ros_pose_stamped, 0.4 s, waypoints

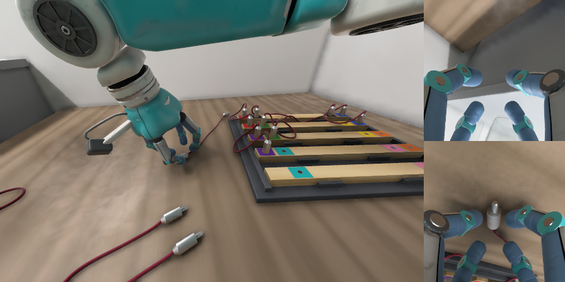R 420 42 27, 27 -32 -91, 96 -3 29, 32, tips 0 -24 123, 23 0 123, 0 21 122, -21 0 123. L 464 459 212, 52 23 -82, -81 -16 -56, 34, tips 0 24 123, 24 0 123, 0 -24 123, -24 0 123. Base. Head -3 32. Camera 167 -5 199, 85 -4 -52, -5 -100 0
right_pose: {position: {x: 0.4204, y: 0.0423, z: 0.0268}, orientation: {x: 0.716, y: 0.665, z: -0.009, w: 0.212}}
right_gripper: {position: 0.0316}
right_thumb: {thumb_x: 0.0000, thumb_y: -0.0240, thumb_z: 0.1233}
right_index: {index_x: 0.0229, index_y: 0.0000, index_z: 0.1226}
right_middle: {middle_x: 0.0000, middle_y: 0.0211, middle_z: 0.1223}
right_ring: {ring_x: -0.0207, ring_y: 0.0000, ring_z: 0.1227}
left_pose: {position: {x: 0.4639, y: 0.4592, z: 0.2116}, orientation: {x: -0.750, y: 0.591, z: -0.139, w: 0.263}}
left_gripper: {position: 0.0341}
left_thumb: {thumb_x: 0.0000, thumb_y: 0.0238, thumb_z: 0.1232}
left_index: {index_x: 0.0240, index_y: 0.0000, index_z: 0.1234}
left_middle: {middle_x: 0.0000, middle_y: -0.0237, middle_z: 0.1231}
left_ring: {ring_x: -0.0236, ring_y: 0.0000, ring_z: 0.1232}
base: {forward: 0.0000, left: 0.0000, turn_left: 0.000}
head: {pan: -0.052, tilt: 0.550}

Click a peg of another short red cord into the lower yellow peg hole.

right_pose: {position: {x: 0.4152, y: 0.0481, z: 0.0672}, orientation: {x: 0.607, y: 0.761, z: 0.026, w: 0.228}}
right_gripper: {position: 0.0350}
right_thumb: {thumb_x: 0.0000, thumb_y: -0.0243, thumb_z: 0.1228}
right_index: {index_x: 0.0240, index_y: 0.0000, index_z: 0.1233}
right_middle: {middle_x: 0.0000, middle_y: 0.0239, middle_z: 0.1230}
right_ring: {ring_x: -0.0235, ring_y: 0.0000, ring_z: 0.1234}
left_pose: {position: {x: 0.4639, y: 0.4592, z: 0.2121}, orientation: {x: -0.750, y: 0.590, z: -0.139, w: 0.263}}
left_gripper: {position: 0.0347}
left_thumb: {thumb_x: 0.0000, thumb_y: 0.0242, thumb_z: 0.1230}
left_index: {index_x: 0.0240, index_y: 0.0000, index_z: 0.1236}
left_middle: {middle_x: 0.0000, middle_y: -0.0234, middle_z: 0.1234}
left_ring: {ring_x: -0.0242, ring_y: 0.0000, ring_z: 0.1239}
